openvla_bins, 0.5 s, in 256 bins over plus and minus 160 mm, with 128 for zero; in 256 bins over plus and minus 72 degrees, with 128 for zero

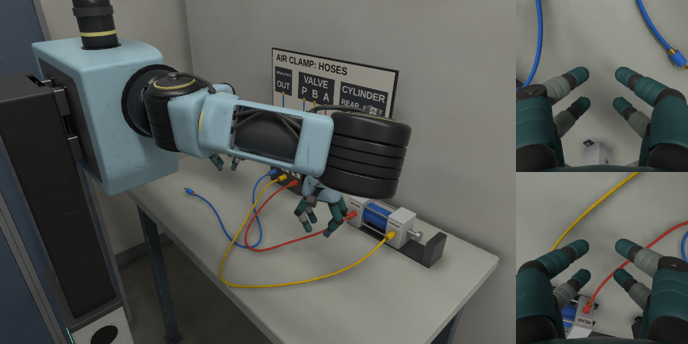R 142 120 833, 3 87 49, -90 -19 39, 25, tips 18 -20 131, 19 21 131, -19 21 131, -19 -21 131. L -98 -26 1166, 4 88 47, -100 3 3, 25, tips 19 21 131, 19 -21 131, -19 -21 131, -19 20 131. Base. Camera 645, -3 -87 -48

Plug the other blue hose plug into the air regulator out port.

128 128 128 128 128 128 58 128 128 128 128 128 128 128 128 128 128 128 128 62 153 127 128 74 99 57 128 128 128 128 128 128 128 128 128 128 128 128 128 128 128
